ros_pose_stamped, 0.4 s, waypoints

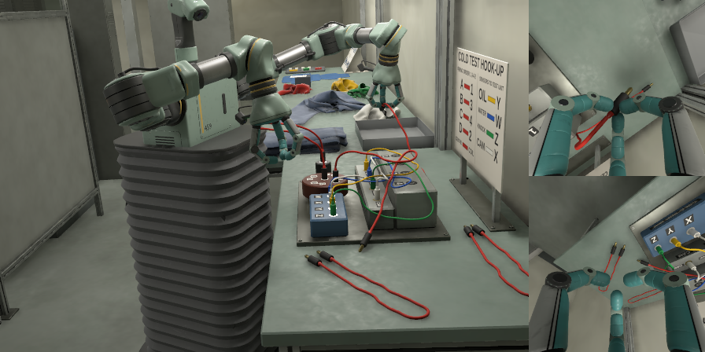R 477 -289 227, 25 -4 -97, 63 77 13, 22, tips 0 -19 133, 16 9 132, -16 9 133. L 486 397 217, -19 21 -96, -36 89 27, 12, tips 0 13 130, 14 -6 132, -14 -6 132. Base. Camera 1039 -1332 561, -48 82 -29, 87 48 -8
right_pose: {position: {x: 0.4772, y: -0.2886, z: 0.2273}, orientation: {x: 0.341, y: 0.931, z: 0.023, w: 0.127}}
right_gripper: {position: 0.0217}
right_thumb: {thumb_x: 0.0000, thumb_y: -0.0190, thumb_z: 0.1326}
right_index: {index_x: 0.0162, index_y: 0.0093, index_z: 0.1324}
right_middle: {middle_x: -0.0165, middle_y: 0.0092, middle_z: 0.1327}
left_pose: {position: {x: 0.4860, y: 0.3973, z: 0.2166}, orientation: {x: 0.195, y: -0.970, z: -0.122, w: 0.073}}
left_gripper: {position: 0.0123}
left_thumb: {thumb_x: 0.0000, thumb_y: 0.0126, thumb_z: 0.1298}
left_index: {index_x: 0.0135, index_y: -0.0063, index_z: 0.1317}
left_middle: {middle_x: -0.0136, middle_y: -0.0059, middle_z: 0.1318}
base: {forward: 0.0000, left: 0.0000, turn_left: 0.000}

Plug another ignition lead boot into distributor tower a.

right_pose: {position: {x: 0.4770, y: -0.2883, z: 0.2275}, orientation: {x: 0.341, y: 0.931, z: 0.023, w: 0.127}}
right_thumb: {thumb_x: 0.0000, thumb_y: -0.0183, thumb_z: 0.1327}
right_index: {index_x: 0.0154, index_y: 0.0094, index_z: 0.1324}
right_middle: {middle_x: -0.0164, middle_y: 0.0091, middle_z: 0.1328}
left_pose: {position: {x: 0.4656, y: 0.2885, z: 0.2550}, orientation: {x: 0.152, y: -0.985, z: 0.058, w: 0.059}}
left_gripper: {position: 0.0006}
left_thumb: {thumb_x: 0.0000, thumb_y: 0.0101, thumb_z: 0.1287}
left_index: {index_x: 0.0001, index_y: -0.0022, index_z: 0.1227}
left_middle: {middle_x: 0.0003, middle_y: -0.0028, middle_z: 0.1217}
base: {forward: 0.0000, left: -0.0001, turn_left: 0.000}
